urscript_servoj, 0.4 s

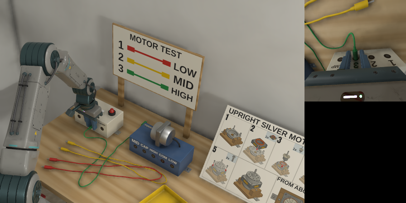R joints -29 44 -10 99 6 30 18, 586 198 827, 15 -1 -99, 2 100 0, 24. Torso joints 499. Base. Camera -341 -670 1901, 68 42 -60, 56 -83 5
servoj([-0.5122, 0.7597, -0.1743, 1.7312, 0.1111, 0.5226, 0.3180])
rq_move(200)
set_torso([0.499])
set_base([0.000, 0.000, 0.0000])

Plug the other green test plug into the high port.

servoj([-0.5024, 0.6270, -0.1885, 1.8716, 0.0895, 0.4888, 0.2909])
set_base([0.000, 0.000, 0.0006])
